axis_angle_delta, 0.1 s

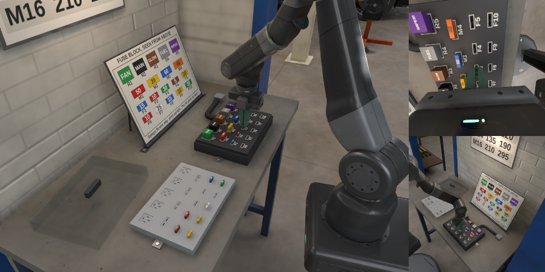R 405 -310 48, 0 0 -100, -98 18 0, 4. Base. Camera 279 631 653, 23 -79 -58, -96 -27 -1

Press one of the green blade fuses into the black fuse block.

position: 0.0 0.0 -0.9; gripper: 0.0
base: 0.0 0.0 0.0
